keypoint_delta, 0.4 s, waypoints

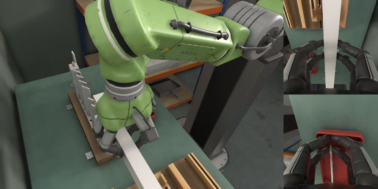R 45 587 509, 22 97 14, -83 26 -50, 0, tips 18 -5 146, 18 8 146, -18 9 147, -18 -9 147. L -14 362 233, 0 100 0, -87 0 -49, 23, tips 18 19 146, 18 -20 145, -18 -20 145, -18 19 145. Base. Camera 613, 4 69 72, 100 -6 0

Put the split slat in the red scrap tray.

R500500500511497507488504492t500490501i500507501m500506500r500493500 L500499500513501507487501492t500488495i500518493m500518493r500484494 B500500500
